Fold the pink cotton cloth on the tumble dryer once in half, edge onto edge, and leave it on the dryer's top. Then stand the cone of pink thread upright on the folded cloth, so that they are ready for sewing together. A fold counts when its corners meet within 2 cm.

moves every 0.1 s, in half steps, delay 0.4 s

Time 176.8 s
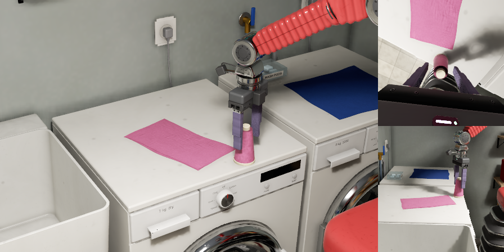C529 R546729634501600500561500579080

hold
hold
R499498498500500500496
R499498498500500500496
R502498499500500500496
R502496499500500500496
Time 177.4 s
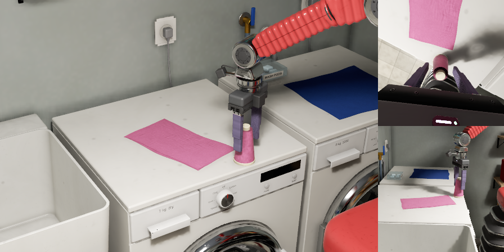C529 R546730634501600500561500579076

R500496500500500500496
R500498500500500500496
R500498500500500500496
R500498500500500500496
R500498500500500500496
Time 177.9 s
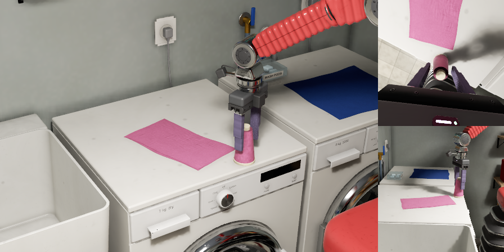C529 R546730634501600500561500579066

R502498499500500500496
R502498499500500500496
R500498500500500500496
R500498500500500500496
R500498500500500500496
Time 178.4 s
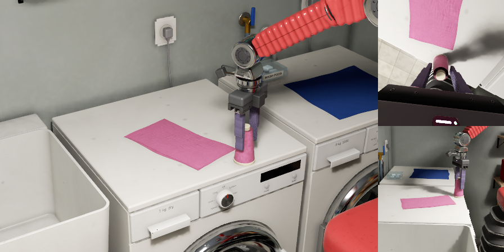C529 R546730634501600500561500579056

R500498500500500500496
hold
R500498500501500502496
hold
hold
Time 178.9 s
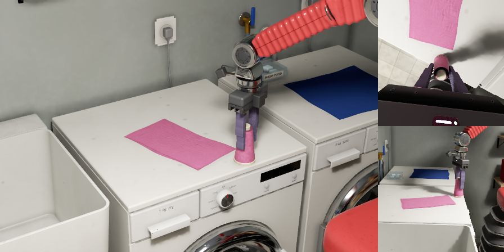C529 R546730634501600500561500579048

hold
R496476500
R490452503
R474436511
R456434520
R438446528
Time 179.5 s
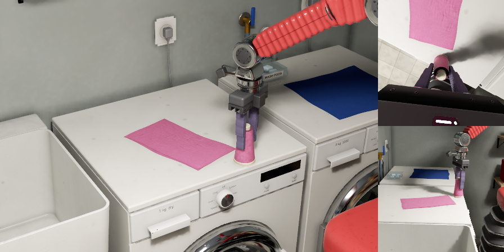C529 R546730634500600500561500579047

R426466535
R419484539
R416496539
R416510539
R421524536
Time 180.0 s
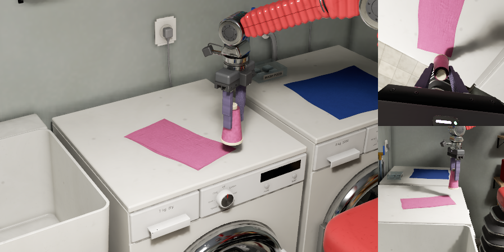C529 R535715639500600500561500579047

R438540528
R454550521
R474546511
R489532504
R498514501
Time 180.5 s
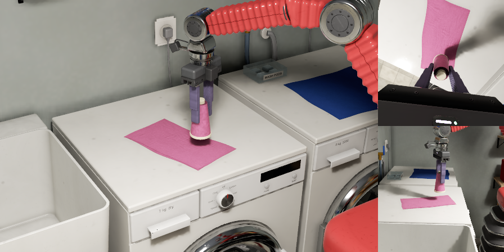C529 R513718649501600500561500579047

hold
hold
hold
hold
R500500500
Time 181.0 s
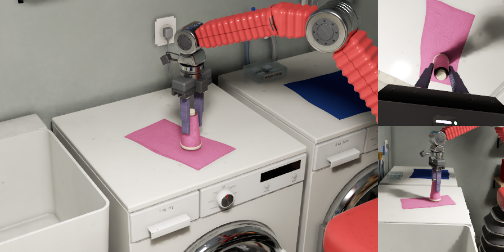C529 R508728652500600500561500579047

R500504500
R502506499
R502506499
R500506500
R500506500
R502496499
hold
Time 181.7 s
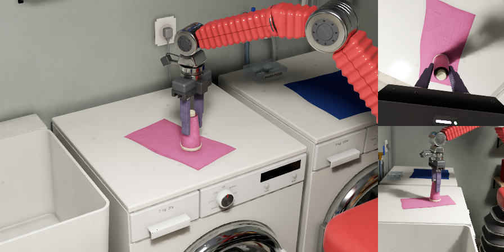C529 R508729652500600500561500579047

hold
hold
hold
hold
hold
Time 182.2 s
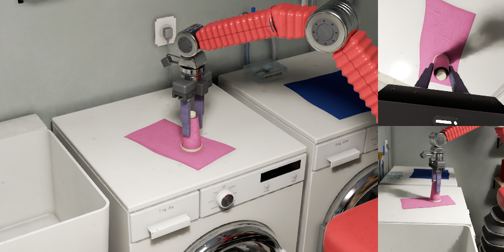C529 R508730652500600500561500579047

R500498500500500500532
hold
hold
hold
hold
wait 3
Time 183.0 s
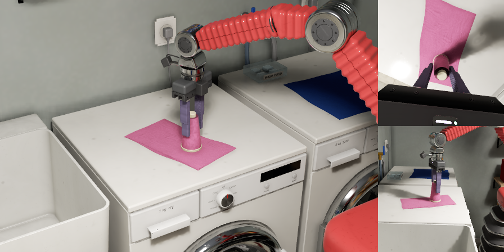C529 R508730652500600500561500579055

R502486496
R508466493
R519444484
R530426475
R542418468
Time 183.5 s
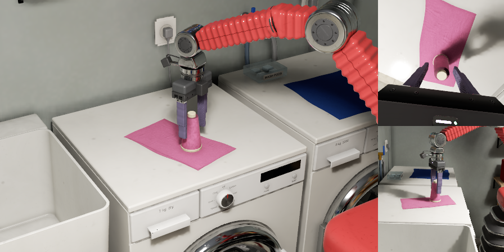C529 R508730652500600500561500579079

R552424459
R557434454
R558442453
R552452459
R540464469
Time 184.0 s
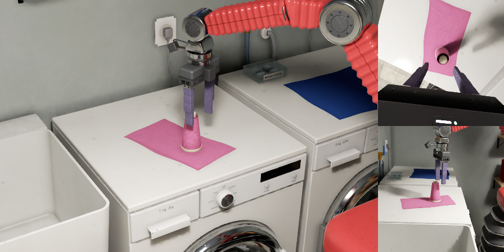C529 R514715647500600500561500579079

R525478480
hold
R502496496499500498500
hold
hold
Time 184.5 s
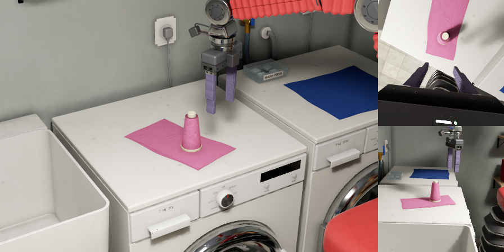C529 R528701636499600501561500579079

hold
hold
hold
hold
hold
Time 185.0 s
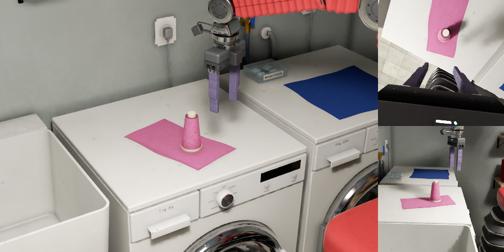C529 R529700635500600500561500579079

hold
hold
hold
hold
hold
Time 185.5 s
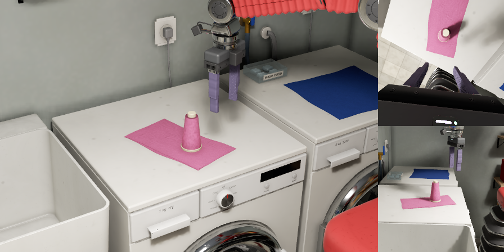C529 R529700635500600500561500579079

done
